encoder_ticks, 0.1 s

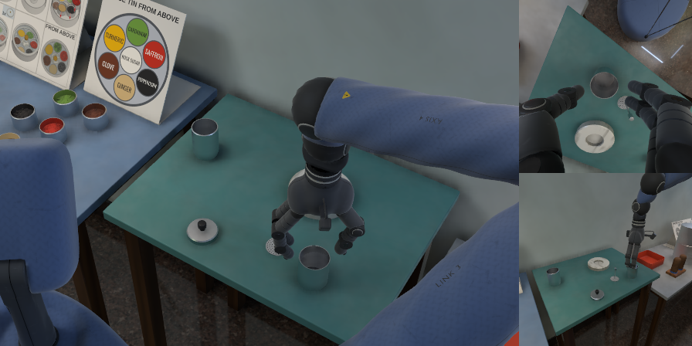R joints 128 29 -115 127 -66 23 65, 586 -80 102, 0 1 -100, -51 86 1, 73, tips 0 -48 176, 15 47 178, -15 47 178. Torso joints 497. Base. Camera -199 -440 1150, 60 37 -71, 53 -85 1
3502,2381,736,3492,1303,2307,2788,73,0,-48,176,15,47,178,-15,47,178,497,0,0,2048

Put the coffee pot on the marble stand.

3479,2381,728,3497,1308,2277,2789,64,0,-43,176,15,42,178,-15,42,178,497,0,0,2048
